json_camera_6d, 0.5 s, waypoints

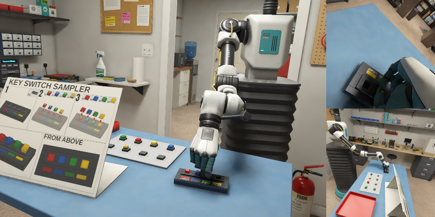R 131 195 742, -4 97 24, -29 22 -93, 4, tips 18 32 107, 18 58 108, 7 45 63, -10 42 56, -22 42 51. Base. Camera 1234, 4 -97 -23
{"arm": {"position": [0.131, 0.195, 0.742], "rotation": [0.956, 0.107, -0.274, -0.291, 0.215, -0.932], "gripper": 0.004, "thumb": [0.018, 0.032, 0.107], "index": [0.018, 0.058, 0.108], "middle": [0.007, 0.045, 0.063], "ring": [-0.010, 0.042, 0.056], "little": [-0.022, 0.042, 0.051]}, "base": [0.000, 0.000, 0.000]}

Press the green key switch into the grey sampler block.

{"arm": {"position": [0.131, 0.200, 0.744], "rotation": [0.956, 0.107, -0.273, -0.291, 0.215, -0.932], "gripper": 0.000, "thumb": [0.018, 0.040, 0.103], "index": [0.020, 0.049, 0.104], "middle": [0.007, 0.045, 0.063], "ring": [-0.010, 0.043, 0.056], "little": [-0.021, 0.041, 0.051]}, "base": [0.000, 0.000, 0.000]}
